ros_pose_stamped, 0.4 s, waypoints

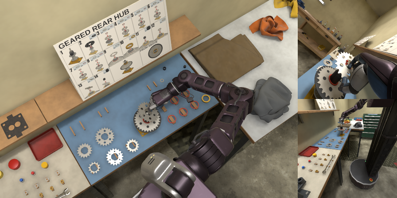R 386 -241 955, 10 49 -87, 15 85 50, 16, tips 14 20 91, 14 59 92, 5 38 53, -9 35 47, -18 35 43. Base. Camera 14 114 2256, 30 -26 -92, -67 -74 -1
pose: {position: {x: 0.3860, y: -0.2408, z: 0.9549}, orientation: {x: 0.088, y: 0.962, z: 0.258, w: 0.027}}
gripper: {position: 0.0160}
thumb: {thumb_x: 0.0143, thumb_y: 0.0199, thumb_z: 0.0908}
index: {index_x: 0.0139, index_y: 0.0592, index_z: 0.0916}
middle: {middle_x: 0.0052, middle_y: 0.0378, middle_z: 0.0528}
ring: {ring_x: -0.0088, ring_y: 0.0353, ring_z: 0.0472}
little: {little_x: -0.0183, little_y: 0.0350, little_z: 0.0427}
base: {forward: 0.0000, left: 0.0000, turn_left: 0.000}

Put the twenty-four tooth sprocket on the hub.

pose: {position: {x: 0.3847, y: -0.2401, z: 0.9502}, orientation: {x: 0.080, y: 0.961, z: 0.264, w: 0.007}}
gripper: {position: 0.0011}
thumb: {thumb_x: 0.0154, thumb_y: 0.0328, thumb_z: 0.0854}
index: {index_x: 0.0162, index_y: 0.0454, index_z: 0.0854}
middle: {middle_x: 0.0053, middle_y: 0.0379, middle_z: 0.0528}
ring: {ring_x: -0.0085, ring_y: 0.0351, ring_z: 0.0473}
little: {little_x: -0.0177, little_y: 0.0343, little_z: 0.0434}
